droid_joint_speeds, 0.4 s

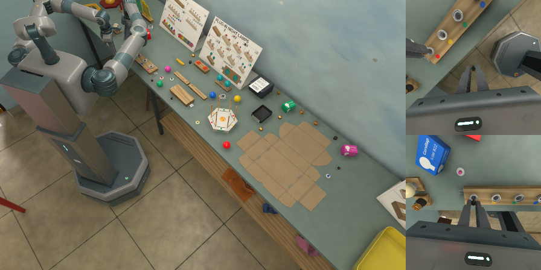R joints 83 0 -80 41 -83 94 81, 711 46 76, -26 22 -94, -64 -77 0, 15. L joints 99 23 -104 108 94 -78 19, 546 51 95, 0 0 -100, -91 -42 0, 15. Torso joints 638. Base. Camera -629 -972 1364, 50 16 -85, 32 -95 1

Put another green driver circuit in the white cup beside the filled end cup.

[-0.03, -0.02, -0.02, -0.04, -0.02, -0.02, -0.02, 1.00, 0.00, 0.00, 0.00, 0.00, 0.00, 0.00, 0.00, 1.00, 0.000, 0.000, 0.000, 0.000]
